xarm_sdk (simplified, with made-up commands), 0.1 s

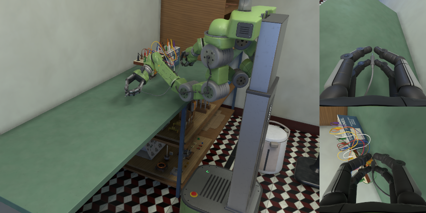R 407 -212 171, 62 -49 -61, -46 41 -79, 3, tips 18 -10 146, 18 10 146, -18 11 147, -18 -11 147. L 534 244 100, 18 84 -51, 91 5 40, 3, tips 18 9 146, 18 -9 147, -18 -11 147, -18 11 147. Base. Camera -290 1481 742, 41 -80 -44, -88 -47 3
right.set_servo_cartesian([407.2, -211.7, 171.4, -127.7, 1.6, -129.4])
right.set_gripper_position(21)
right.move_thumb(18.4, -9.6, 146.4)
right.move_index(18.4, 9.5, 146.1)
right.move_middle(-18.4, 10.8, 146.9)
right.move_ring(-18.4, -10.6, 146.8)
left.set_servo_cartesian([533.6, 244.1, 100.4, 142.1, -49.4, 123.8])
left.set_gripper_position(19)
left.move_thumb(18.3, 9.5, 146.3)
left.move_index(18.4, -9.3, 146.7)
left.move_middle(-18.4, -10.8, 146.9)
left.move_ring(-18.4, 11.2, 146.9)
base.move(0.0, 0.0, 0.0)

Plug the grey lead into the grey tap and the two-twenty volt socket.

right.set_servo_cartesian([407.2, -212.3, 171.2, -127.8, 1.6, -129.4])
right.move_thumb(18.4, -9.4, 146.1)
right.move_index(18.4, 9.6, 146.1)
right.move_middle(-18.4, -18.1, 130.9)
right.move_ring(-18.4, 16.4, 132.7)
left.set_servo_cartesian([533.7, 243.6, 100.5, 142.1, -49.3, 123.7])
left.set_gripper_position(23)
left.move_thumb(18.3, 9.7, 146.1)
left.move_index(18.4, -10.0, 146.5)
left.move_middle(-18.4, 12.2, 134.8)
left.move_ring(-18.4, -10.8, 136.9)
base.move(0.0, -6.4, 0.0)
